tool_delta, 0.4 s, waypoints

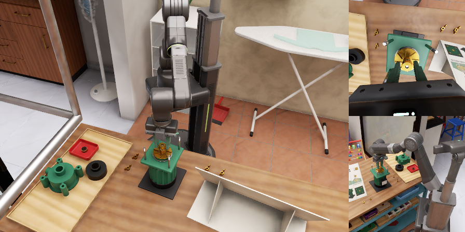R -33 818 731, 0 100 0, 99 0 -15, 32. Base. Camera 1037, 1 67 74, 100 -2 0

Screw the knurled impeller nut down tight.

R500500500500500499468 B500500500
